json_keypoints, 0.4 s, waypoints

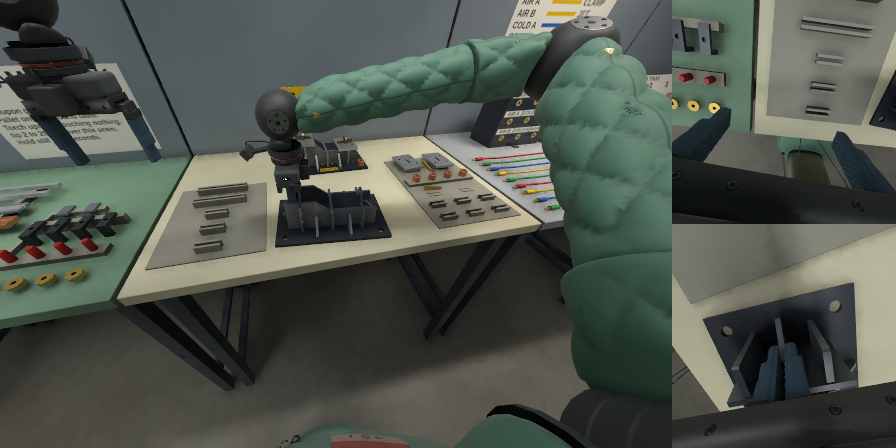R 601 23 50, 0 -1 -100, 100 -4 0, 5. L 572 312 213, 0 0 -100, -4 -100 0, 110. Camera 143 -10 389, 73 -12 -67, -16 -99 0
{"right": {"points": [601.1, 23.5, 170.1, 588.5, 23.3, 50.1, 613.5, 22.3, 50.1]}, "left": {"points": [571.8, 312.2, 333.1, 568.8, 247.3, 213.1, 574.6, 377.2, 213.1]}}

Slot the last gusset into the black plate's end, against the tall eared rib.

{"right": {"points": [601.4, 23.0, 166.3, 591.4, 22.9, 46.3, 611.4, 22.2, 46.3]}, "left": {"points": [571.8, 312.2, 333.1, 568.8, 247.4, 213.0, 574.6, 377.3, 213.1]}}
